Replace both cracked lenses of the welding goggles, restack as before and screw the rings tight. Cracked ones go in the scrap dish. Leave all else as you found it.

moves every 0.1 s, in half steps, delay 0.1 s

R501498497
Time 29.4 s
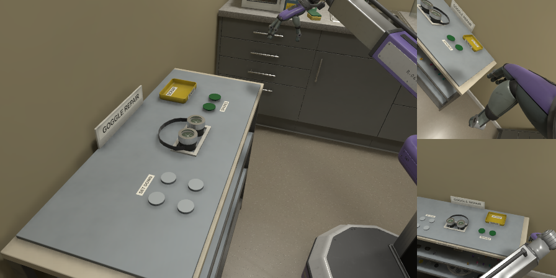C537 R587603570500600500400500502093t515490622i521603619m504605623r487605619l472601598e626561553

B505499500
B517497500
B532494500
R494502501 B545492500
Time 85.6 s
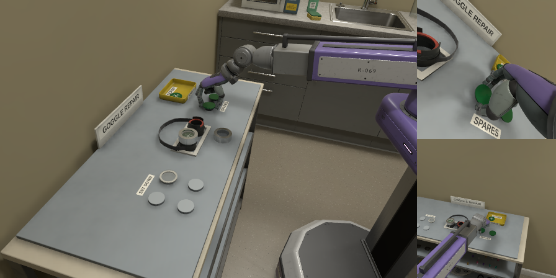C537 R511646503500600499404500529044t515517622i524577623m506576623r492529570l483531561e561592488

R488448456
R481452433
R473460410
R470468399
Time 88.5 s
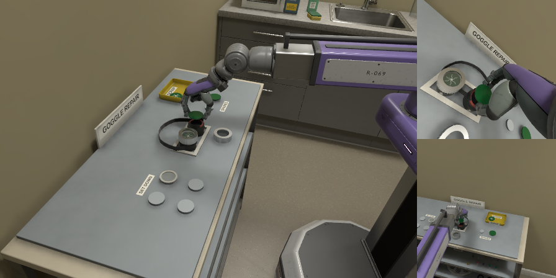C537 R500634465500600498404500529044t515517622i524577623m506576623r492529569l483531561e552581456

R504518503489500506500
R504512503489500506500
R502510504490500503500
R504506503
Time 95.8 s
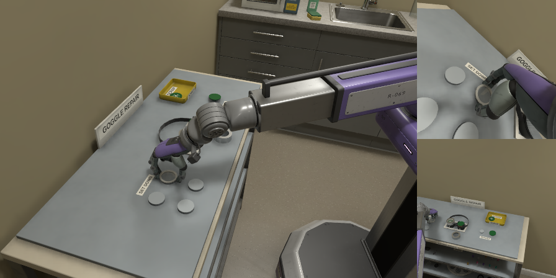C537 R483648407500600500404500529045t515517622i524576623m506578623r491532578l482532570e535594408

Rt501503499i499498500r500499496l501499497
Rt501505499i499497500m500496499l502499496
Rt500506499i500497500r500499496
Rr500499496l501499496
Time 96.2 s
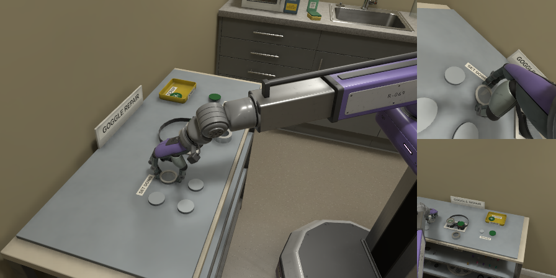C537 R483648407500600500404500529044t515516622i523575623m506576622r492531576l482531568e535594408

hold
Rr500499496l501500497
Rr500499496
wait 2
R502490504r500500497l500500499
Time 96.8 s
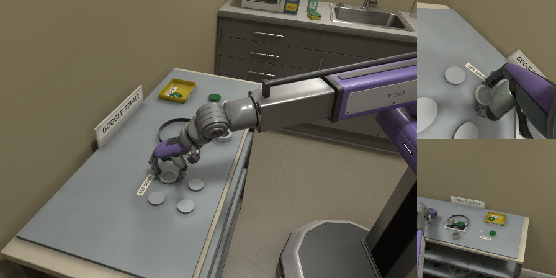C537 R483648407500600500404500529044t515516622i524575623m506576623r492529570l483531562e535594408

R502480504
R505464509
R507450519
R513446543
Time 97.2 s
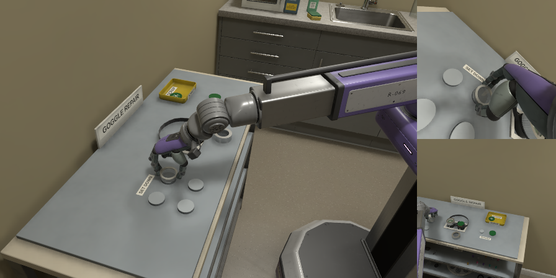C537 R483644408500600500404500529044t515516622i524575623m506576623r492529569l483531561e535591408

R521452566
R528460587
R533466602
R532474609
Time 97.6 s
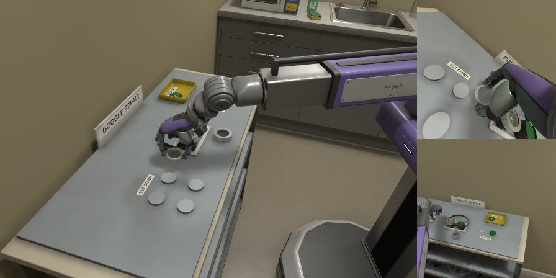C537 R487636420500600500404500529044t515516622i524575623m506576623r492529569l483531561e539584417

R534482613
R534492613
R536496612
R535498610
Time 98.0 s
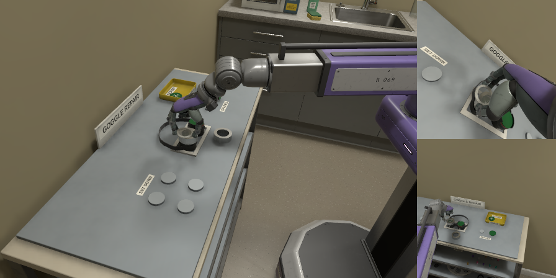C537 R493633441500600500404500529044t515516622i524575623m506576623r492529569l483531561e545581435

R532498605
R527498585
R521498566
R514498544
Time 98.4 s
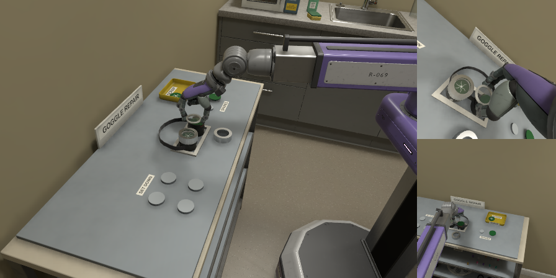C537 R498633459500600500404500529044t515516622i524575623m506576623r492529569l483531561e551581450

R510500533
R507500519
R506498511
hold
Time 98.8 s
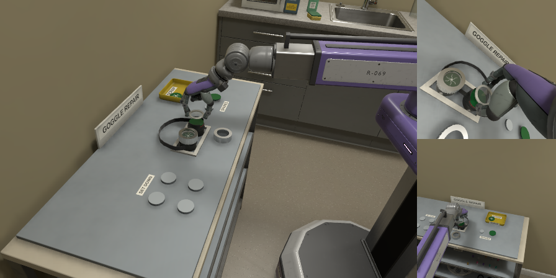C537 R500633465500600500404500529044t515516622i524575623m506576623r492529569l483531561e552581456

R501498502
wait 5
R502508499504500500500
R502518499506500499500
R502524499508500498500
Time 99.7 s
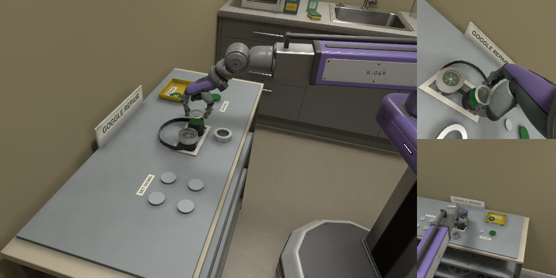C537 R500633465500600501404500529044t515516622i524575623m506576623r492529569l483531561e553581456

R500520500508500498500
R500514500510500497500
R502512499510500497500
R502510499
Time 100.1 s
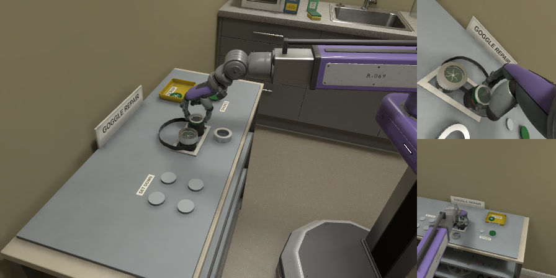C537 R500637465501600506404500529044t515516622i524575623m506576623r492529569l483531561e552585454

R502508499
hold
hold
R500498500
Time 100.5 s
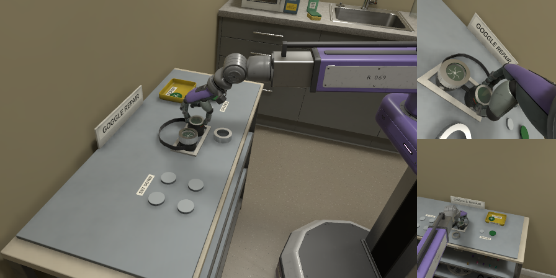C537 R500639465502600509404500529044t515516622i524575623m506576623r492529569l483531561e551586452

R499498498
R502500499496500502500
R503500501492500502500
R504500503488500504500
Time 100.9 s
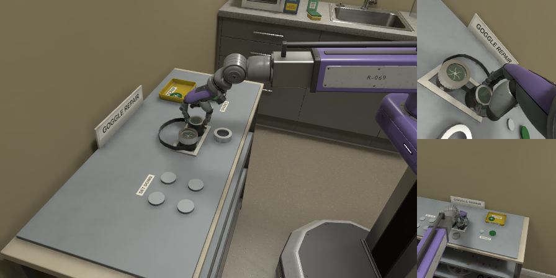C537 R500639465502600508404500529044t515516622i524575623m506576623r492529569l483531561e551586452

R501500502488500504500
R501502502488500504500
R501502502490500503500
R501502502492500502500
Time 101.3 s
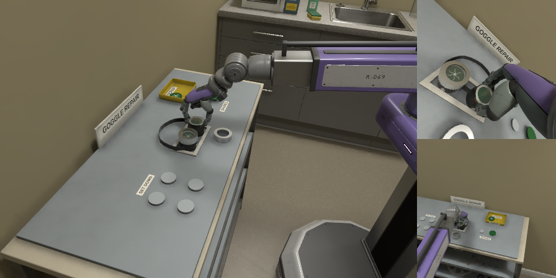C537 R500640464500600500404500529044t515516622i524575623m506576623r492529569l483531561e552587455

Rt500504500m500498500
Rt500501500i500499500m500499500
Rt500499500i500501500m500501500r500500501
Rr500500501
Rt500499500i500501500m500501500r500500499
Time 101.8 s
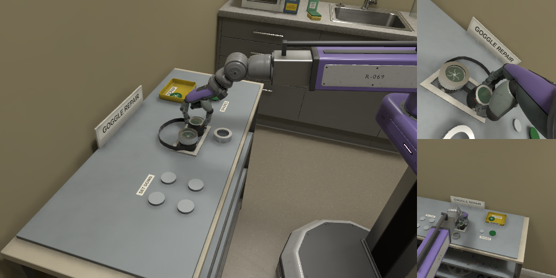C537 R500640464499600498404500529046t514515622i524575623m506577623r492529569l483531561e553587457

Rt500499500i500502500m500501500r500500499
Rt500497500i500503500m500503500
Rt500497500i500504500m500504500
Rt500498500i500505500m500504500r500501503l500500502
Rt500501500l500501506
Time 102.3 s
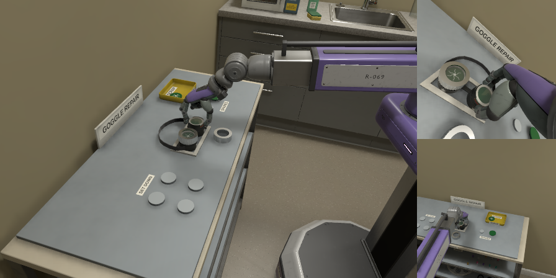C537 R500640464499600498404500529052t514512622i524579623m506580623r492529569l483531561e553587457

Rl500501505
Rr499501503l500501505
Rr499501503l500501504
Rt501500500r499501503l500501502
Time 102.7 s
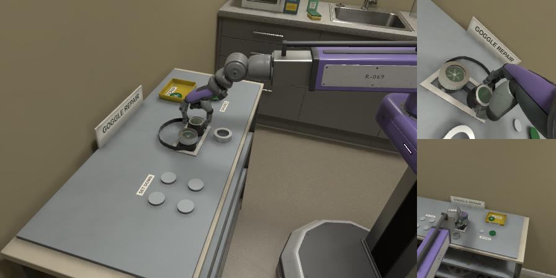C537 R500640464499600498404500529053t514513622i524582623m506582623r492531574l482531566e553587457

Rr500501503l500501502
Rr500500502l500501502
R502494499
R502484499502500499500
R504472500504496500500t500496500i500504500m500504500l500500501
R508460498504488500500t500494500i500506500m500506500
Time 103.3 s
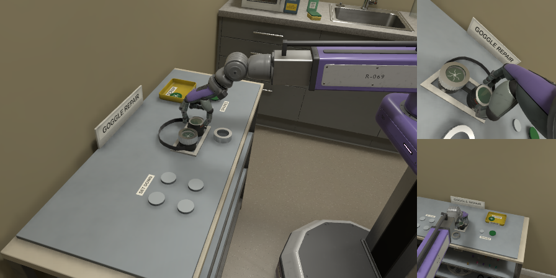C537 R500639464499600498404500529053t515513622i524582623m506582623r491531578l482532569e553586456

R521464496502472499500
R532476492500452500500l501500501
R546490489500428500500
R560496485500408500500m500501500
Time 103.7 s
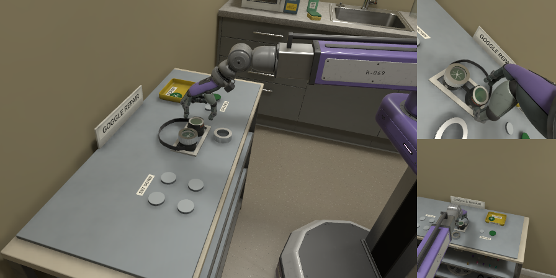C537 R503633463500600500401500513065t515508622i524588623m506587623r491531578l482532570e556581459

R568502483497394499500
R569508482497392499500
R560516485497404499500
R547522487497424499500
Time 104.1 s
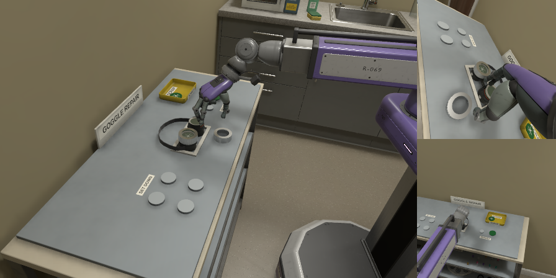C537 R514633460500600500412500452065t515507622i524588623m506588623r491531578l482532570e561581469

R534522491497446499500
R524520494499464498500
R516514496499478498500
R510510497499488498500
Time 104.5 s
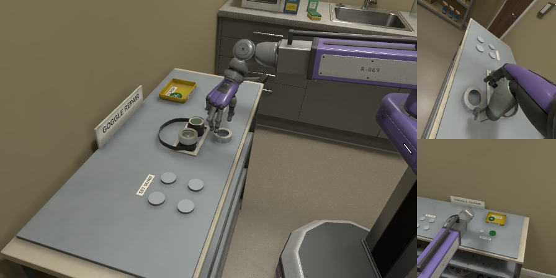C537 R522637458500600500438500422065t515507622i524588623m506588623r491531578l482532570e560585474

R504504500500494500500
hold
hold
hold
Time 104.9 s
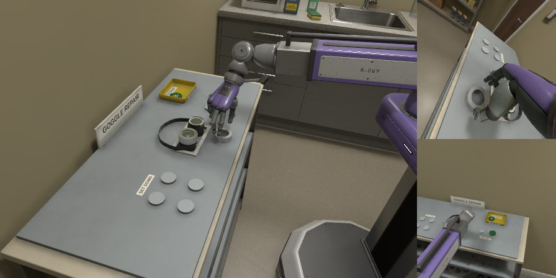C537 R523639458500600500443500418065t515507622i524588623m506588623r491531578l482532570e559586474

R503508501
R503518501
R503530501
R500536500
R500534500
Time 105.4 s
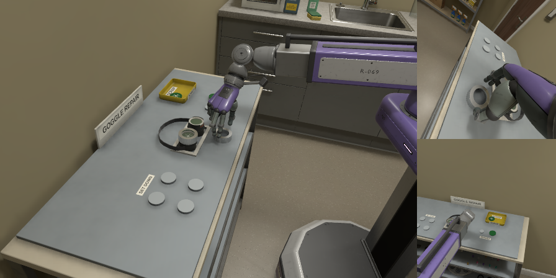C537 R523642458500600500443500418065t515507622i524588623m506588623r491531578l482532570e559588474

R500522500
R503510501
hold
hold
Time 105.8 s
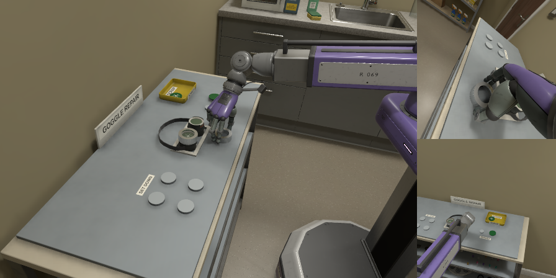C537 R523647458500600500443500418065t515507622i524588623m506588623r491531578l482532570e559592474

R500498500t500501500i500498500m500498500
Rt500505500i500495500m500495500
Rt500508500i500495500
Rt500504500i500495500m500495500
Ri500495500m500495500
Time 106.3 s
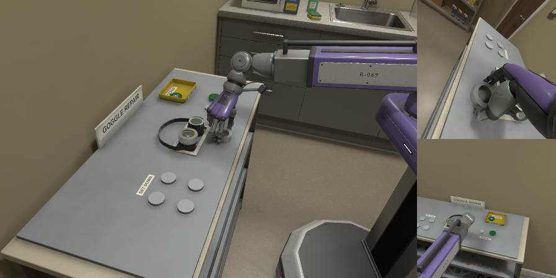C537 R523647458500600500443500418058t515511622i524584623m506584623r491531578l482532570e559593474

Rt500497500i500499500m500499500
Rt501510499i499495500m500496499r500499498l500500499
Rt502523496i499491500m500491498r500499496l501499497
Rt502531493i499486499m500485497l502499496
